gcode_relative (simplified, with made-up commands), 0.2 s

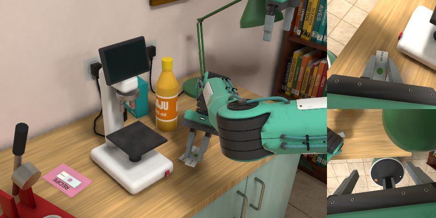R 578 -7 347, 0 0 -100, 0 -100 0, 110. L 631 290 45, -14 59 -80, 97 22 0, 27. Camera 179 938 681, 56 -64 -52, -75 -66 1

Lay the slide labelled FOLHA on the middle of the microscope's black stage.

T2 G91 G1 X-1.6 Y1.8 Z14.5 A-0.1 B0.1 C-3.5 S23.4
